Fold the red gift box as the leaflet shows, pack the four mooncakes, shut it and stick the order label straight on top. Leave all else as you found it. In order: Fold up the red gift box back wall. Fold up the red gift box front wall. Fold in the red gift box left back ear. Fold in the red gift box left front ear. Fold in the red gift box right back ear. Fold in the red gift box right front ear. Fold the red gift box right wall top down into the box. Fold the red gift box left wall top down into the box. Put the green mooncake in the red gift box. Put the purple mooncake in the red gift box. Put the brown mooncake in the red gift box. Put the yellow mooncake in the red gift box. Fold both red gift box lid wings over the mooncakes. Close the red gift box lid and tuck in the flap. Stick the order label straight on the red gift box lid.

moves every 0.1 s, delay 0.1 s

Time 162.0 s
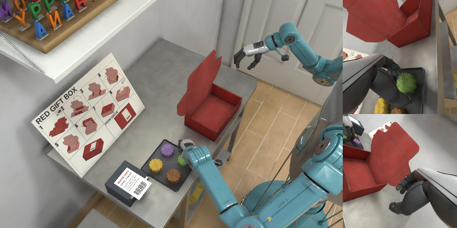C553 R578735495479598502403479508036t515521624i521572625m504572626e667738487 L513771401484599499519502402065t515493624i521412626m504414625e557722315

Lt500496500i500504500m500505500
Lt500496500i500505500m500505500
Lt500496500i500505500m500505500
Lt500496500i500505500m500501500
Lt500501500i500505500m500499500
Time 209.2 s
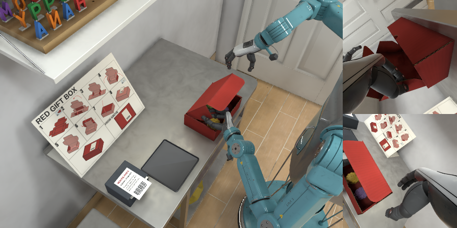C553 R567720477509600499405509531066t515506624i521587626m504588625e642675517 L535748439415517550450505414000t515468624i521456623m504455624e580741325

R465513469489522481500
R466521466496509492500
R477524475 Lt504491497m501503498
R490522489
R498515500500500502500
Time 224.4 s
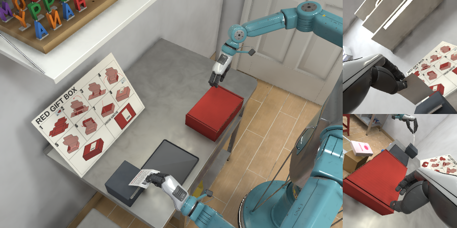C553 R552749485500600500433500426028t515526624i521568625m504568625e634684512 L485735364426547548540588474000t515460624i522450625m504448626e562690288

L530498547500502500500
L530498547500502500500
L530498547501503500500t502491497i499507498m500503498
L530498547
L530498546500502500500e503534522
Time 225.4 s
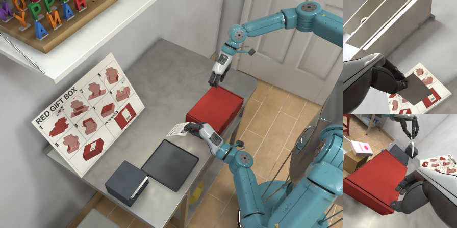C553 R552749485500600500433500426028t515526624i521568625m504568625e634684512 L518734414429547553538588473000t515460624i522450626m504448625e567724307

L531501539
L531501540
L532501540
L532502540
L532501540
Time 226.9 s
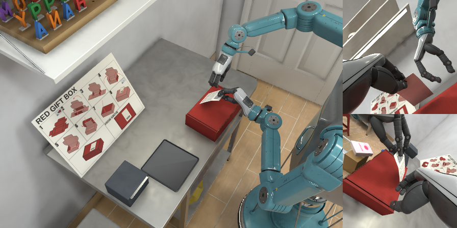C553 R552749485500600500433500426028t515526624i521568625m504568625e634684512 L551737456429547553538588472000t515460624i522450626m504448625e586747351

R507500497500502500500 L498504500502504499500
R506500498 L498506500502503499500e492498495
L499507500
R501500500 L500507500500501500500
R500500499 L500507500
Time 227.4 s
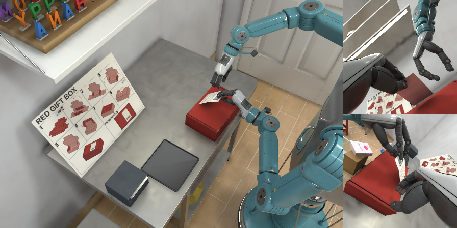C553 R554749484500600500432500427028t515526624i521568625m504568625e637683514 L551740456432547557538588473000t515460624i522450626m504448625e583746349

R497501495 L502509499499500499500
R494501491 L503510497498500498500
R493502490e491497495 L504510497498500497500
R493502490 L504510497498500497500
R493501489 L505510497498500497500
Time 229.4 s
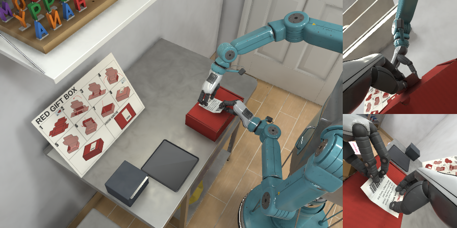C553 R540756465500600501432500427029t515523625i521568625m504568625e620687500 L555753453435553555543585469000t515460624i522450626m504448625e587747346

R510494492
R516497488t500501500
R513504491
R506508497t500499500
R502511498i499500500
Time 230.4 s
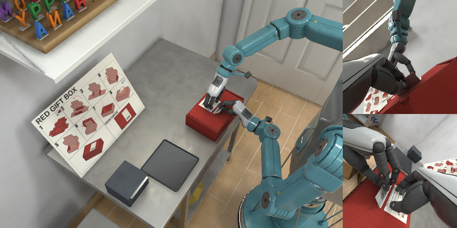C553 R545756461499600500432499427028t515525624i521568625m504568625e623686504 L554754454435553555543585469000t516461624i521450625m504449625e587747347

Rt501501500 Lt502492497i499505498m500501499
L501497500t501497499i500502499m500501500
L502496499t500501500i500499500m500499500
Ri500501500 L502496499t500501500i500498500m500498500
Rt501505499i500499500m500499500 Lt500500499i500497500m500497500
Rt501509498i500496499m500497499 L501497499t500500499i500497500m500497500
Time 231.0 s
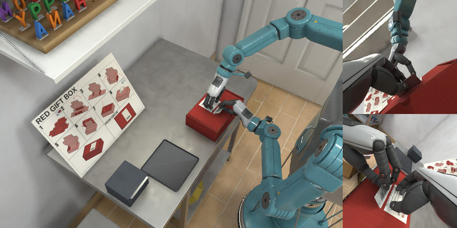C553 R545756461499600501432500427029t515525624i521569625m504568625e623686504 L555753453435553555543585469002t515465625i521449625m504447625e587747346

Rt501510498i500495499 Lt500503499i500493500m500493500
Rt501510498 L502498499t500508499i500487500m500489500
L503498498t500507499
Rt501507499 L505499496t501505499
L506499495
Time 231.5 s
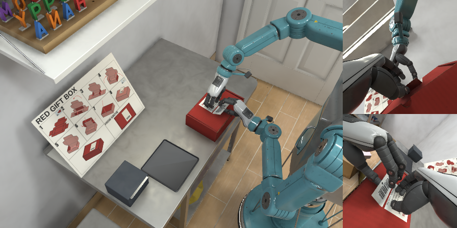C553 R545757461500600501432500427022t515528623i521564624m504566624e623686504 L555752453435553555543585469024t515476624i521437625m504437625e587747346

Rt500503500i500501501 L507499496
Rt500500501i500502501m500502501 L508499496t501499499
Rt499499501i500503501 L508499496500500499500t501497499
Rt499497501 L507499496
Rm500502501 Lt501496500
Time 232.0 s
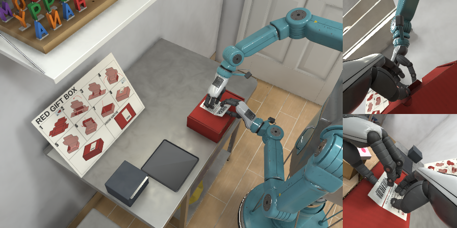C553 R545757460500600500432500427017t518532623i521563624m504565624e623686504 L557752451435552555543585469028t515478624i521435625m504435625e588747345

Rt498496501i500504501m500503501
Lt501496500
Rt497495501 Lt500497500
L501501499
Ri500504501 L502501498t499498500
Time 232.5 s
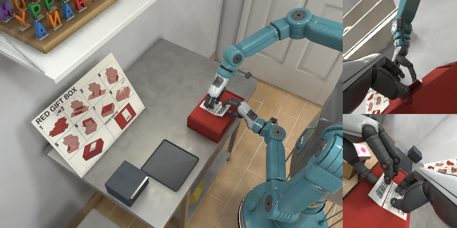C553 R545757460499600500432499427018t518532623i521564624m504566624e623686504 L558752451435553555543585469023t516473624i521435625m504435625e589747344

L503501498t500499500
L503501498
L503501498
L503500498
L501500498
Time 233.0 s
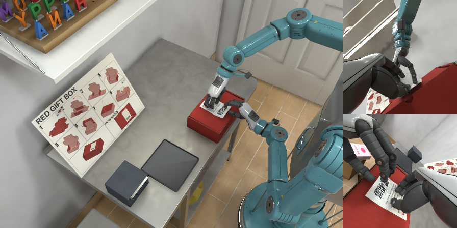C553 R545757460499600500432499427018t518532623i521563624m504565624e623686504 L561752449435553555543585469022t515472624i521435625m504435625e590748342

hold
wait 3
L499501501
hold
L498501501
hold
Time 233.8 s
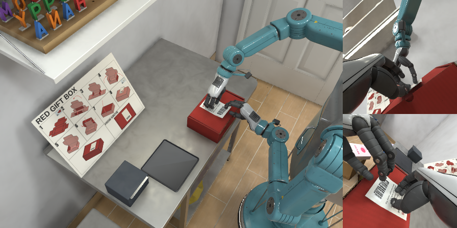C553 R545757460499600500432499427018t518532622i521563624m504566624e623686504 L561752449435553555543585469022t515472624i521435625m504435625e590748342

hold
hold
L507498495
L513497489499502500500e500499488
L513498480497509500500
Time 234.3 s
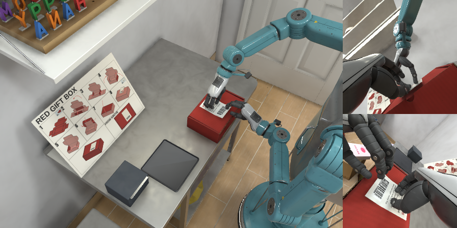C553 R545757460499600500432499427018t518532622i521564624m504566624e623686504 L564751447436553555543585468022t515472624i521435625m504435625e591747340

L507499472496516500500
L496499466495523499500
L487499467495525498500
L488499479497517498500
L495500493
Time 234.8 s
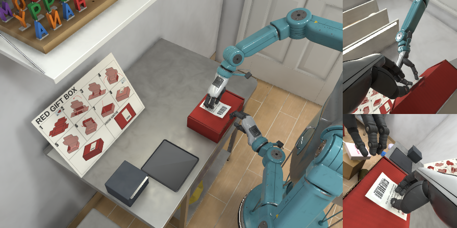C553 R545757460499600500432499427018t517531622i521563624m504566624e623686504 L563751432457559569530581449022t515472624i521435625m504435625e576737318

hold
Rt498495502
R501509501 L497501498
R502501501t498494502i500505502m500503502 L488500487499502499500
R505493498t498492501i500506501m500504501 L477497476498504499500
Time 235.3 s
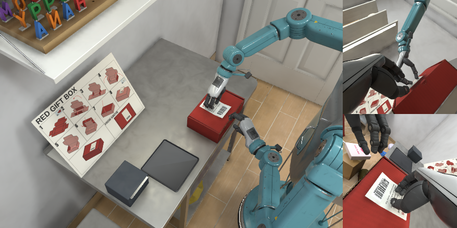C553 R546756460499600500432500427022t517530624i521566625m504567625e623686504 L561751430461560570529580448022t515472624i521435625m504435625e571731312

R518492486500499500500t498493501m500504501e506484508 L468493470498504499500
R529496477500498500500t499496500e508482509 L463490470499503499500
R524504481i500501500m500501500 L458487474498502499500
R512510491 L453484478498502499500
R504512497 L452482482498501499500
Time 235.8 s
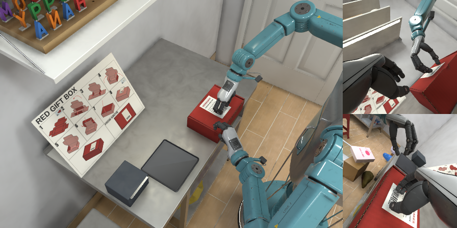C553 R555756453499600500433500426033t515523624i521570625m504571625e626680507 L543746416466563570528578444022t515472624i521435625m504435625e563715301

R501509499 L453481486498500499500
R501509500 L458483490
L464486493
Ri500501501 L478492497
Rt500501501m500502501
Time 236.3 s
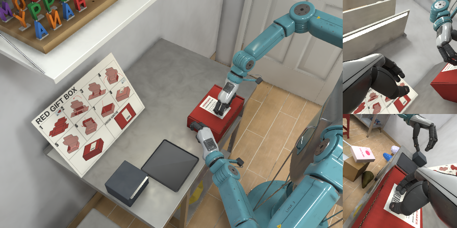C553 R555757453499600500433500426033t515522624i521570625m504570625e626681507 L521737410467564569528577442022t515472624i521435625m504435625e557701296

Ri500502501
L499500500
Ri500503500
Rt501501500
R501507500t501499500i500505500m500504501
R501497500t501493500i500511500m500511501
R502484503t501490500i501513500m500513501
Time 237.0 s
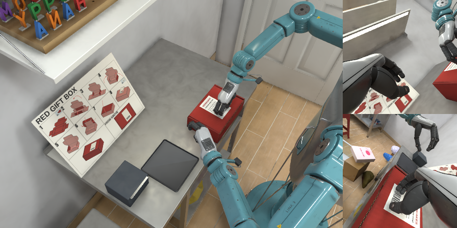C553 R555757452500600501433500426034t515522625i521571625m504571625e626681507 L521737410467564569528577442022t515472624i521435625m504435625e557701296

R507472516t500492500i500507500m500510500
R514470530500501501500t500497500i500499500m500501499e526483519
R519474539499505502500m500497499e537484523
R521479543497510503500e544488523
R523482544496515504500
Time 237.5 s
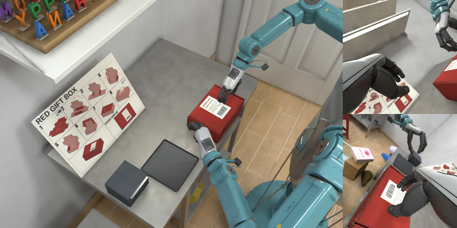C553 R561745463498600500431499428052t516514625i521580625m504581625e636674514 L521737410467564569528577442022t515472624i521435625m504435625e557701296

R524485545496519506500
R524487545496520506500
R525488545496520506500
R525487545496521506500e552497504
R523488542496519506500e549497501
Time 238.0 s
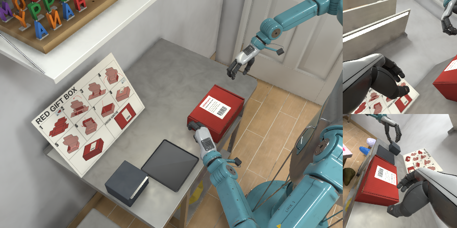C553 R574736490485599495410484459051t516514625i521579625m504580625e671671523 L521737410467564569528577442022t515472624i521435625m504435625e557701296

R514493526498512504500
R504498509
R499499501 L499500500
hold
hold
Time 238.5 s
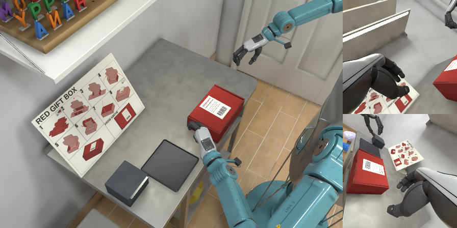C553 R579733499479598495406479473051t516514625i521579625m504580625e679671523 L520737410467564569528577442022t515472624i521435625m504435625e557701296

hold
hold
hold
hold
hold
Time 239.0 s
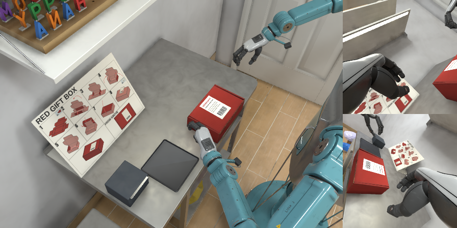C553 R579733499480598495406479473051t516514625i521579625m504580625e679671523 L521737410467564569528577442022t515472624i521435625m504435625e557701296

hold
hold
hold
hold
hold
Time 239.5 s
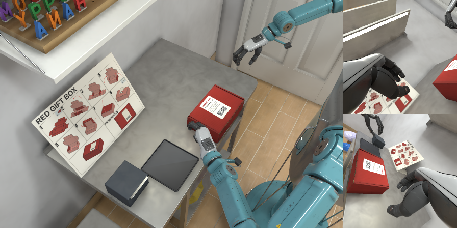C553 R579733499480598495406479473051t516514625i521579625m504580625e679671523 L521737410467564569528577442022t515472624i521435625m504435625e557701296

done
